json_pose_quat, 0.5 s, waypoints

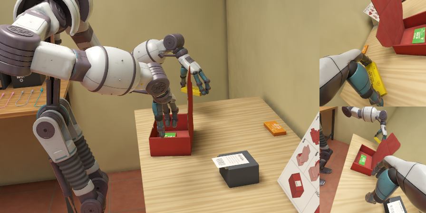R 425 -378 191, 1 0 -100, 34 94 1, 68, tips 21 14 153, 30 102 155, 6 102 155. L 568 196 135, 7 5 -100, -68 73 -1, 119, tips 21 14 151, 31 -131 153, 6 -128 154. Base. Camera 446 -1862 823, -2 94 -35, 100 -1 -8
{"right": {"position": [0.425, -0.378, 0.191], "rotation": [0.007, 0.172, 0.985, 0.004], "gripper": 0.068, "thumb": [0.021, 0.014, 0.153], "index": [0.030, 0.102, 0.155], "middle": [0.006, 0.102, 0.155]}, "left": {"position": [0.568, 0.196, 0.135], "rotation": [0.040, -0.365, 0.930, 0.011], "gripper": 0.119, "thumb": [0.021, 0.014, 0.151], "index": [0.031, -0.131, 0.153], "middle": [0.006, -0.128, 0.154]}, "base": [0.000, 0.000, 0.000]}

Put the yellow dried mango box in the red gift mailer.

{"right": {"rotation": [0.007, 0.172, 0.985, 0.003], "thumb": [0.021, 0.013, 0.153]}, "left": {"position": [0.461, 0.153, 0.141], "rotation": [0.034, -0.216, 0.976, 0.008], "gripper": 0.108, "thumb": [0.021, -0.003, 0.154], "index": [0.029, -0.112, 0.158], "middle": [0.006, -0.126, 0.155]}}
